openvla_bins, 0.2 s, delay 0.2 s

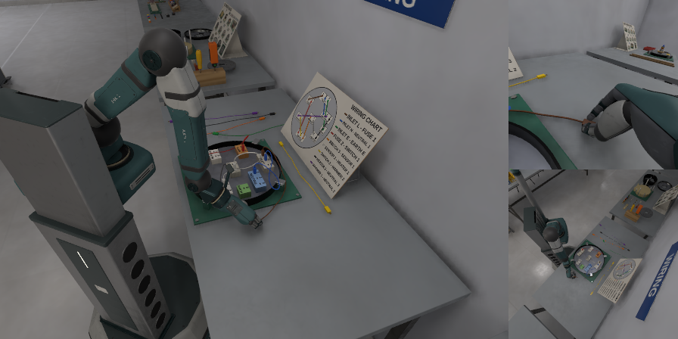R 9 162 966, 43 42 80, 62 50 -60, 2, tips 15 34 124, 16 58 126, 7 44 64. Base. Camera 766, 0 -76 -65

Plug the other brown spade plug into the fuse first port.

128 128 128 128 128 128 0 128 127 128 128 129 128 128 128 128 128 128 128
